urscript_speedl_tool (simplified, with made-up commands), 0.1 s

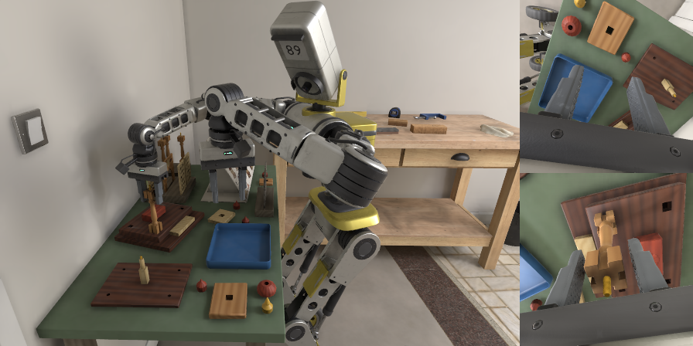R -339 471 913, 0 100 1, -95 -1 31, 46. L -69 326 647, 0 100 0, -97 0 -22, 48. Base. Camera 633, 0 39 92, 100 0 0

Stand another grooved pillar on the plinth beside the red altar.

right: speedl(in_tool([-0.002, 0.001, -0.085, 0.00, 0.00, 0.00]), a=5)
right: rq_move(147)
left: speedl(in_tool([0.000, 0.000, 0.000, 0.00, 0.00, 0.00]), a=5)
left: rq_move(144)
set_base([0.000, 0.000, 0.00])
